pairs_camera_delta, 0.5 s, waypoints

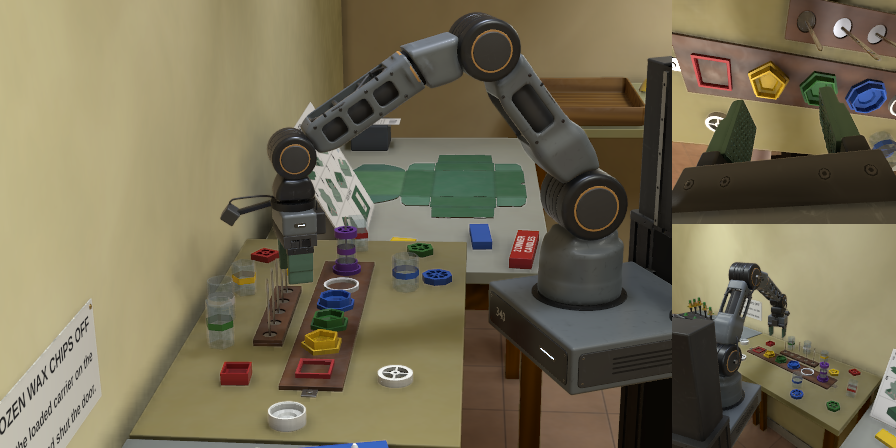R -64 70 1786, 2 95 31, -23 -30 93, 62. Base. Camera 758, -3 -95 -31

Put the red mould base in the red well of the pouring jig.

position x=-69 y=+41 z=-79 rotation rx=+0.0 ry=+8.2 rz=+2.5 | base forward=+0 left=+0 turn_left=+0.0
